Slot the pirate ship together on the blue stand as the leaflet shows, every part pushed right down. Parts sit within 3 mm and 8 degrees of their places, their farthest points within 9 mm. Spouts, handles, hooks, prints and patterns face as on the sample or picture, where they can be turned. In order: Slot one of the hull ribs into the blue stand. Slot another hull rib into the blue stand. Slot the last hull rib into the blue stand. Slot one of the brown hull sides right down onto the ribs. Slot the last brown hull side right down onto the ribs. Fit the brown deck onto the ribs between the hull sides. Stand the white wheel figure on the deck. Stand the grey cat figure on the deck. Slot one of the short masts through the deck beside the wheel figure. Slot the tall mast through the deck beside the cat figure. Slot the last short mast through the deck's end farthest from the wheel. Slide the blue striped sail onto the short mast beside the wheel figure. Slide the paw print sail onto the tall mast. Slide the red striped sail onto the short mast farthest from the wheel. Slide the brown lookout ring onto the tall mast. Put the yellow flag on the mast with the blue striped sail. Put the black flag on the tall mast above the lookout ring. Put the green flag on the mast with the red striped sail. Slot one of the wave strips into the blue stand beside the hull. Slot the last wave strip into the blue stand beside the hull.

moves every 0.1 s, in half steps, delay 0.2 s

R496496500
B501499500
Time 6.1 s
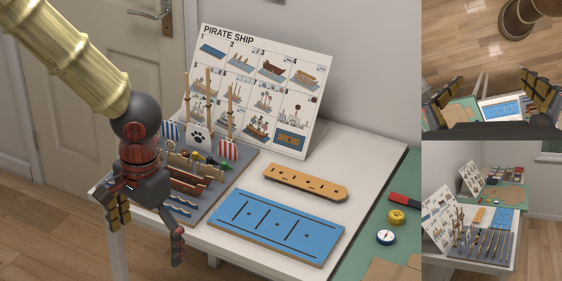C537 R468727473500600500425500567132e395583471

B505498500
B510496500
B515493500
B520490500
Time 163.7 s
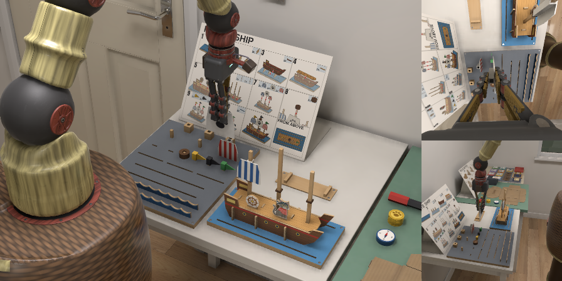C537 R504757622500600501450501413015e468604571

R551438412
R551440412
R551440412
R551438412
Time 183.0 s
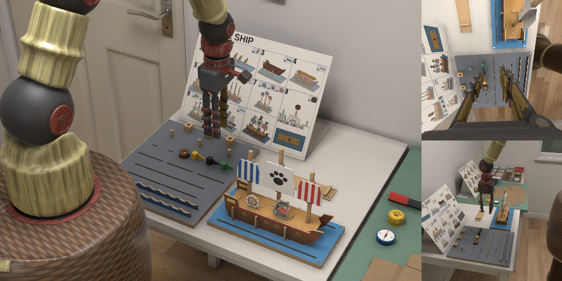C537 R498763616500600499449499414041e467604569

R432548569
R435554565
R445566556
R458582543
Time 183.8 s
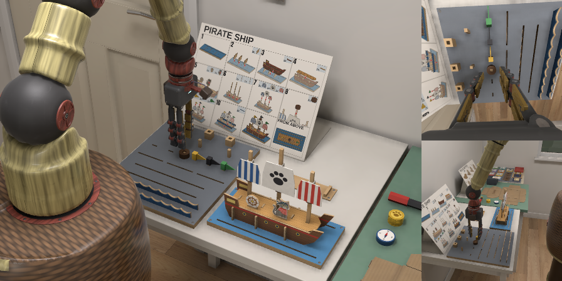C537 R476790640500600498449498414041e456627592

R502522496502500498500
R500508496
hold
hold
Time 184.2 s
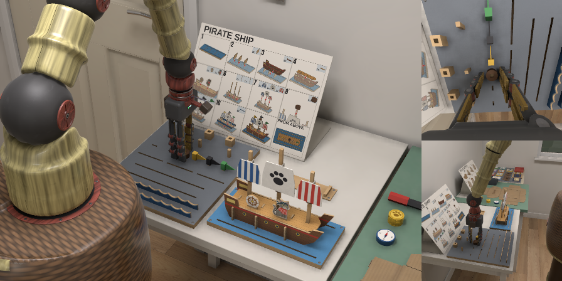C537 R476800640500600500449500414041e458636595

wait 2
R502496496
R502496494
R502496494
hold
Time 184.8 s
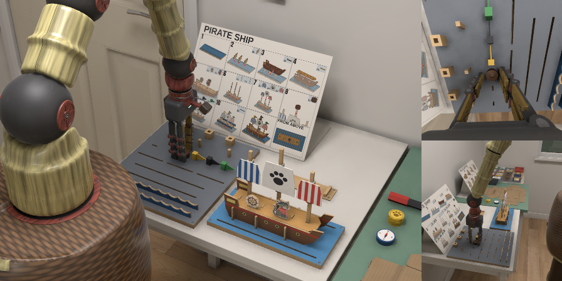C537 R476800640501600500449500414041e457637595

hold
R500496498500500500484
hold
hold
hold
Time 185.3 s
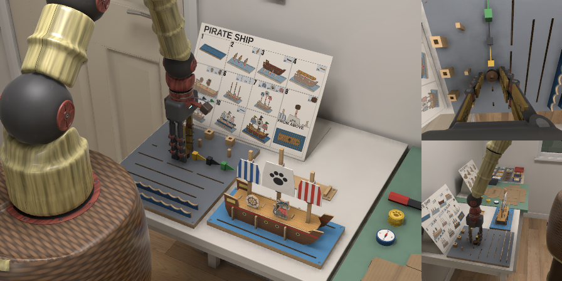C537 R476800639500600500449500414041e458636595

hold
hold
R500496496500500500494
R500486496
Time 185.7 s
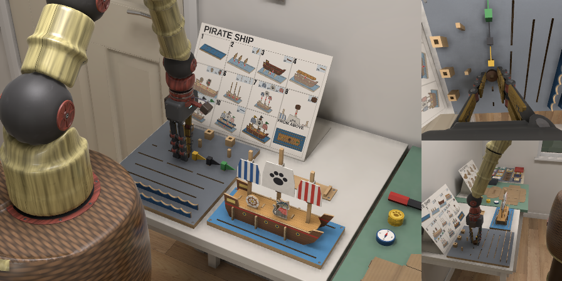C537 R476800639500600500449500414029e458636595

R500474496
R505454492
R511438483
R529426466
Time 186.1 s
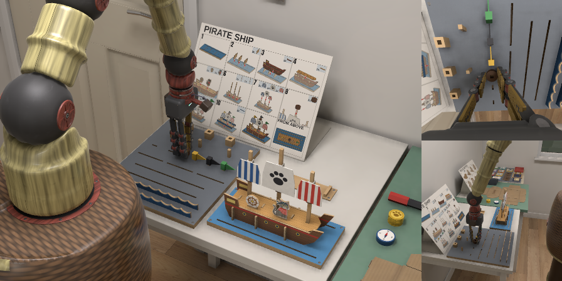C537 R476796639501600500449500414028e458635594

R542424447
R554430434
R558436428
R560440427
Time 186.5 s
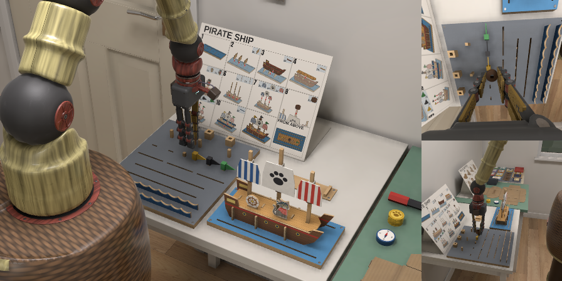C537 R483782632501600500450501414028e460622587

R560438429
R560438429
R560440427
R560440427
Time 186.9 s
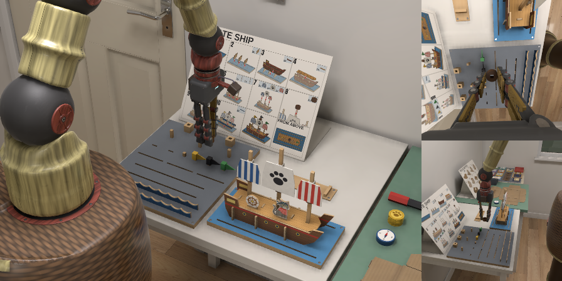C537 R495770617500600500450501414028e466611575

R560438427
R560438429
R560440429
R560440427
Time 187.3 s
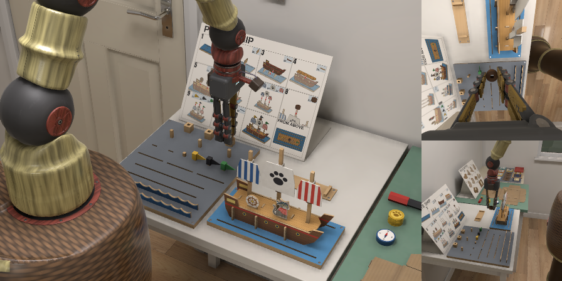C537 R508758602500600500449500414028e470601562

R560438427
R560438427
R562440427
R562440429
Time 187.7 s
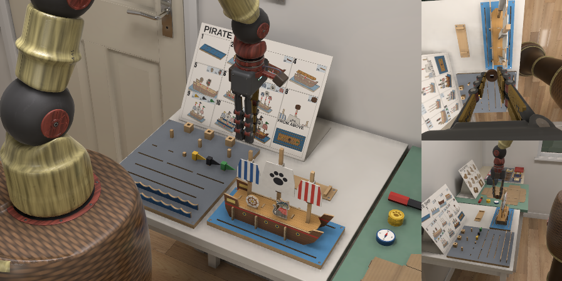C537 R520746588500600500450500414028e472593549

R560444429
R551464438
R540490453
R522512474
